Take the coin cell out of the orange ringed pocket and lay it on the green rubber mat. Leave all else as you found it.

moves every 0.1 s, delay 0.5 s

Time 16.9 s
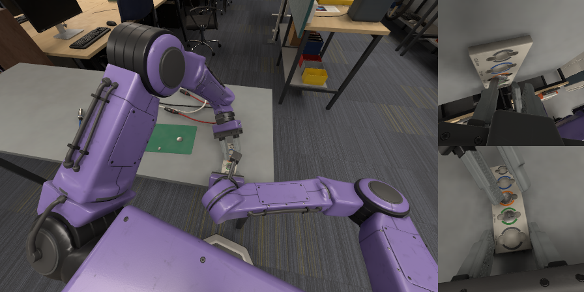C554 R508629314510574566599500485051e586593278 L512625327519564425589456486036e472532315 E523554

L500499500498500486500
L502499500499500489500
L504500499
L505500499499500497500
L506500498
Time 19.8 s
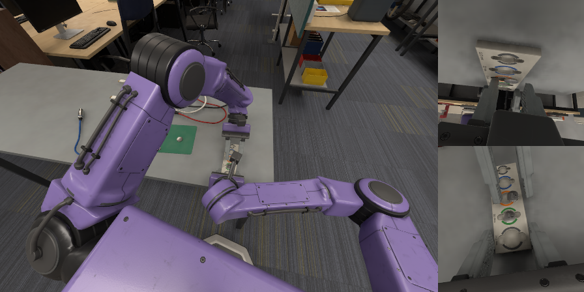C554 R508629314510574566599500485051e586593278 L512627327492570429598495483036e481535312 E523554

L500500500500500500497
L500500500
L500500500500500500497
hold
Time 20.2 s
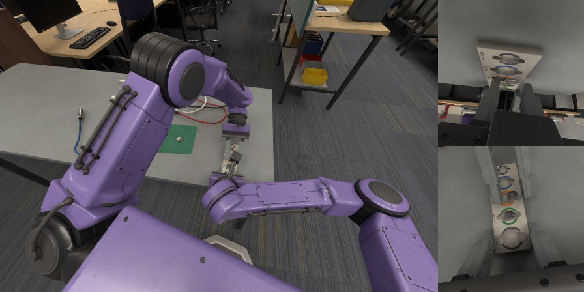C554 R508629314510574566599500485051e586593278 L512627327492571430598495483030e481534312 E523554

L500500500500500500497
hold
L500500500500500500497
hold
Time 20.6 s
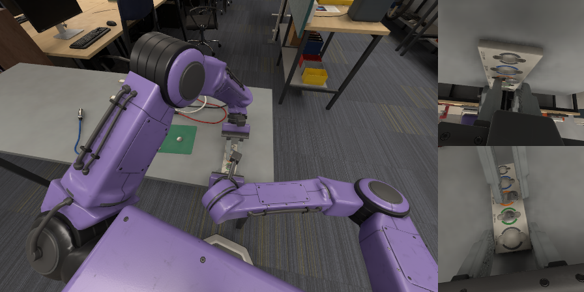C554 R508629314510574566599500485051e586593278 L512627327492571430598495483024e481534312 E523554

L500500500500500500497
R500500500500500500524 L500499500
L497492501
L493484503500499500500
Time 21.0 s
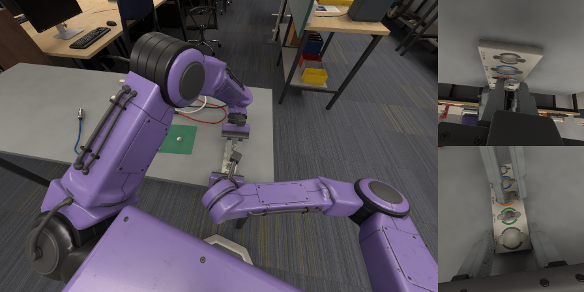C554 R508629314510574566599500485051e586593278 L512627327492571430598495483019e481535312 E523554

L483478506500495500500
R500499500 L472476511500491500500
R500493499 L461478515500488500500
R500485499 L453481519499486500500
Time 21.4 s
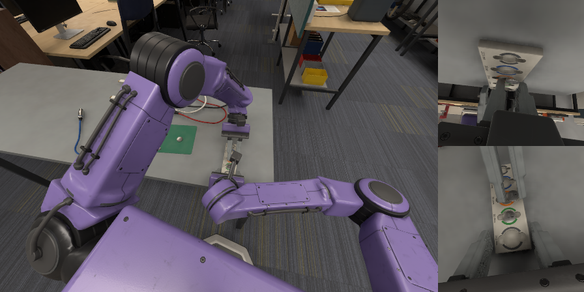C554 R508629314510574566599500485075e586593278 L512627327492571430598495483019e480534311 E523554

R502474496e501486503 L448485520499485501500e468487503
R505466492e503479504 L446489521499485501500
R510461485e509474502 L446493521500485501500
R515460479e512466500 L447496521500485501500
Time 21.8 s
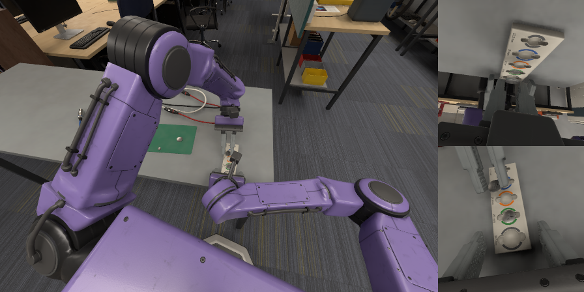C554 R508628314510574566599500485075e586593278 L503619330499571430600495493019e473528311 E523554

R517464476e514463498 L446498521500485501500
R518470475e515463496 L446501522500486501500
R515477478e512470496 L446503522500486501500
R512484483 L446506522500485501500
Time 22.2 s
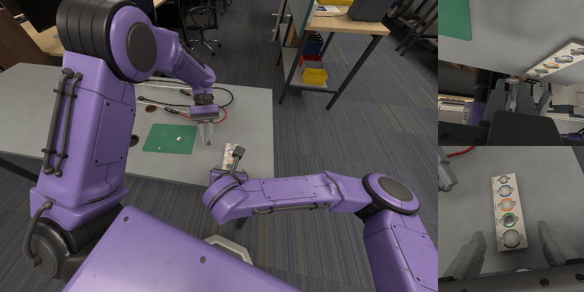C554 R509617311510574566599500485075e587586279 L485614337512571430599495511019e461524312 E523554

R507491490 L447510522500485501500
R504497496 L448514521500485500500
L453518520500485500500
L460522517500485501500
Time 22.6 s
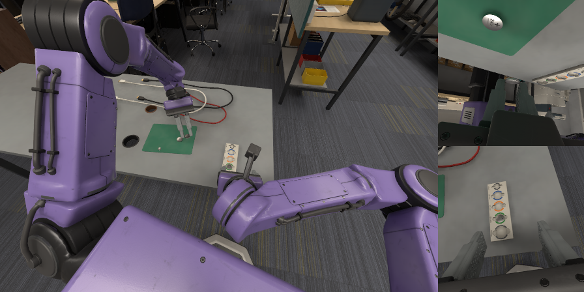C554 R515606303510574566599500486075e593574278 L465614345524571433595496529019e450525315 E523554

L473524512500487501500
L484522507500490501500
L494515503
hold
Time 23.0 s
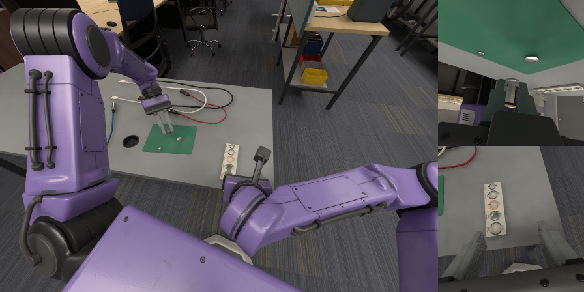C554 R517604300510574566599500485075e594571277 L447619353536570439588496547019e438530320 E523554

hold
hold
hold
hold
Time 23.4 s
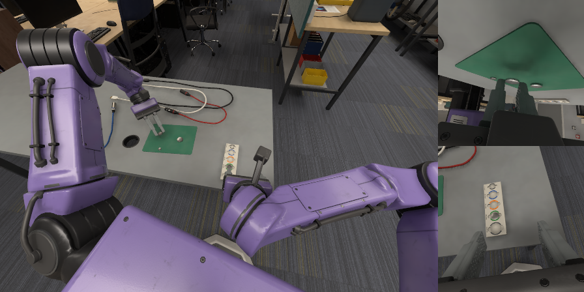C554 R517604300510574566599500485075e594571277 L439627356543570443581497558019e433537323 E523554

L500501501
L501503501
L501505501
L501505500501500500500
L500505500
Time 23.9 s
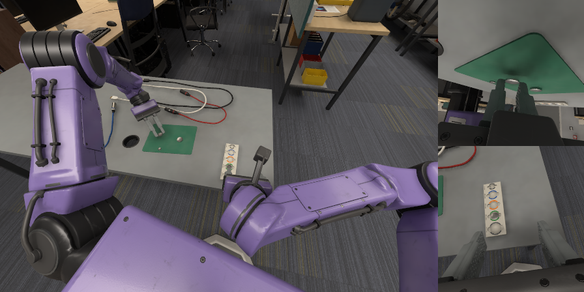C554 R517605300510574566599500485075e594571277 L439627356543571444581497558019e433537323 E523554

L500504500
L500504500
L500503500
L500500500
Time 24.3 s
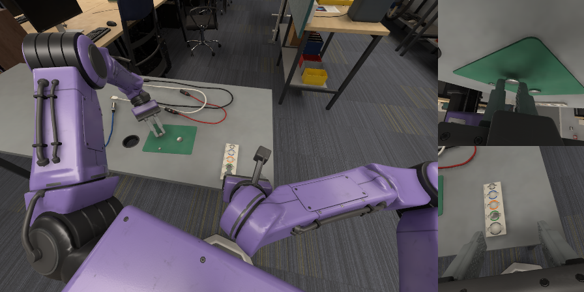C554 R517605300510574566599500485075e594571277 L439628356543571444581497558019e433538324 E523554

hold
hold
hold
hold
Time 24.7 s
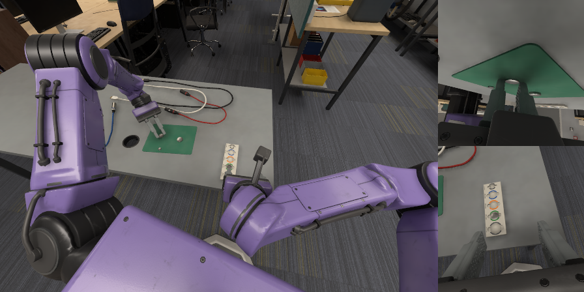C554 R517604300510574566599500485075e594571278 L439629357543571444581496558019e433538324 E523554

hold
L500500500500500500513
hold
hold
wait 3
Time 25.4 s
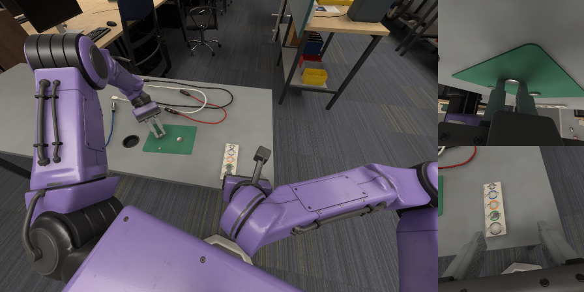C554 R517604300510574566599500485075e594571277 L439629356543571444581496558019e433538324 E523554

L500498500
L500492500
L499484501
L497474503
L495467506
L493463510
L491465512
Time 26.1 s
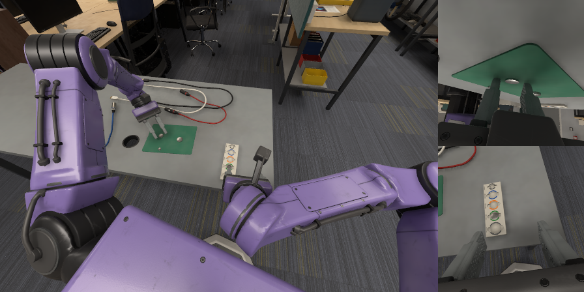C554 R517605300510574566599500485075e594571277 L439629356543571444581496558032e433537323 E523554

L491471511
L493479509
L496488505
hold
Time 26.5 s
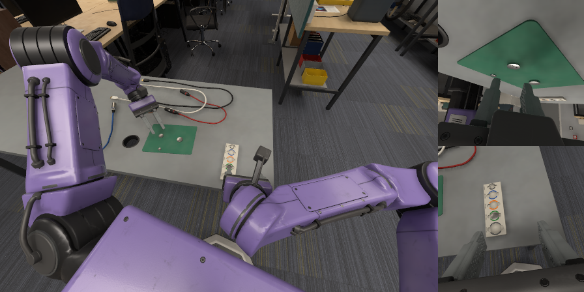C554 R517605300510574566599500485075e594571277 L438620358543571445581496558032e431533321 E523554

hold
L500500500
hold
hold
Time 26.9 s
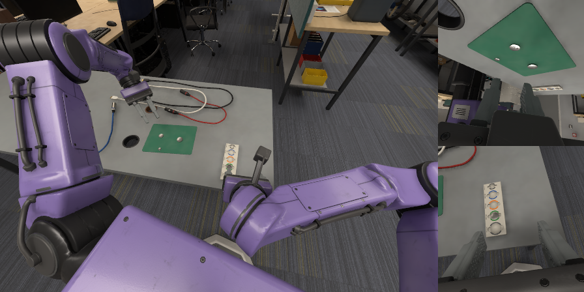C554 R517605300510574566599500485075e594571277 L435611361543571445581496558032e429532319 E523554

hold
hold
hold
hold
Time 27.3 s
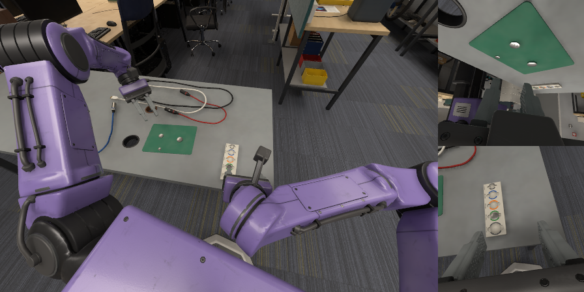C554 R517605300510574566599500485075e594571277 L435609362543571444581496558032e428533320 E523554

hold
hold
hold
hold
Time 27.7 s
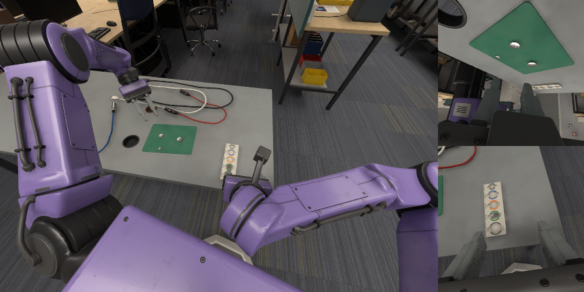C554 R517605300510574566599500485075e594571277 L435609362543571444581496558032e428533320 E523554

hold
hold
hold
hold
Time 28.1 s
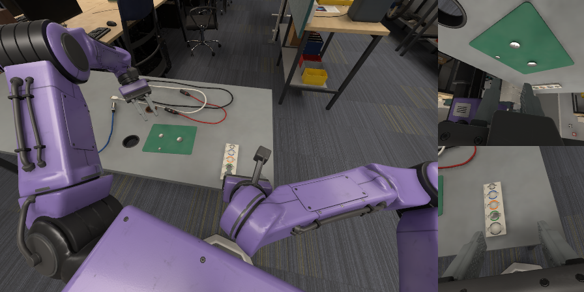C554 R517605300510574566599500485075e594571277 L435609362543571444581496558032e428533320 E523554

done
